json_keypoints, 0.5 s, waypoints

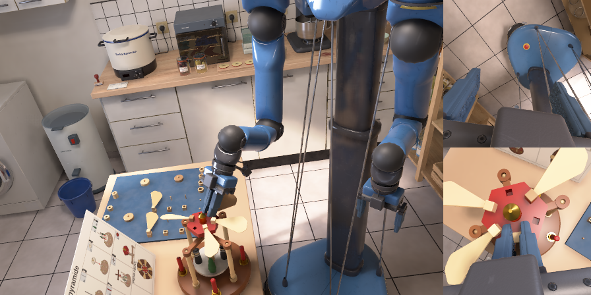R 519 -139 254, 54 -6 -84, -12 -99 0, 12. L 220 235 175, 0 0 -100, 0 -100 0, 94. Base. Camera 1005 470 1008, -56 -60 -57, -65 75 -14
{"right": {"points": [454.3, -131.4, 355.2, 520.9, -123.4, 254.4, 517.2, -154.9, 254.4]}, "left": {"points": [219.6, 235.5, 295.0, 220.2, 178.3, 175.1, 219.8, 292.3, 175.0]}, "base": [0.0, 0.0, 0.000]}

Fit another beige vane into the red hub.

{"right": {"points": [456.0, -121.2, 355.9, 521.8, -125.8, 255.1, 517.4, -145.3, 255.1]}, "left": {"points": [219.7, 235.4, 295.0, 220.3, 178.2, 175.1, 219.9, 292.2, 174.9]}, "base": [0.1, 0.0, 0.000]}
